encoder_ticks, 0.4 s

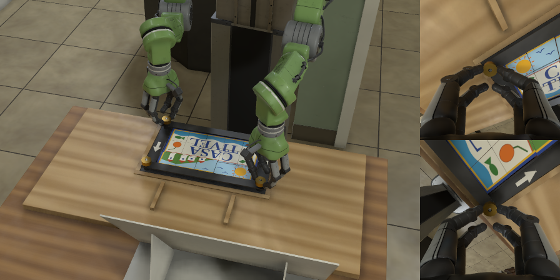R joints -15 -18 16 118 114 155 158, 341 -128 56, 0 0 -100, 87 -49 0, 20, tips 19 -18 147, 18 19 147, -18 13 145, -18 -14 145. L joints 1 -16 53 68 131 133 -167, 468 207 56, 0 0 -100, -46 -89 0, 21, tips 18 18 147, 18 -19 147, -18 -10 144, -18 11 144. Torso joints 811. Base. Camera 1394 403 1004, -70 -26 -66, -35 94 1
1876,1843,2228,3388,3340,3814,3849,20,19,-18,147,18,19,147,-18,13,145,-18,-14,145,2063,1862,2652,2825,3539,3559,143,21,18,18,147,18,-19,147,-18,-10,144,-18,11,144,811,0,0,2048

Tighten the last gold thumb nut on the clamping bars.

1879,1839,2243,3375,3342,3812,3778,25,18,-21,147,18,22,147,-18,17,145,-18,-18,145,2060,1867,2642,2834,3534,3566,211,25,18,21,147,18,-21,147,-18,-10,143,-18,12,143,811,0,0,2048
